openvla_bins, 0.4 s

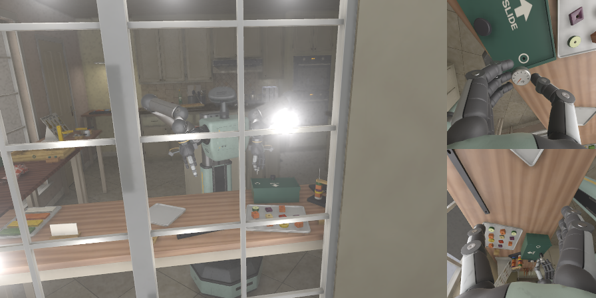R -159 105 1571, 26 91 31, -24 -25 94, 126, tips 0 -75 145, 23 74 147, 0 74 147, -23 74 147. L 200 108 1764, 4 96 28, -42 26 -87, 32, tips 0 25 145, 23 -22 146, 0 -25 147, -23 -22 146. Base. Camera 784, -3 -96 -28

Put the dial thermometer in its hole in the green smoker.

130 129 126 128 128 128 255 128 128 128 128 128 128 128 128 128 128 128 128 130 130 126 129 128 128 59 128 128 128 128 128 128 128 128 128 128 128 128 129 128 128
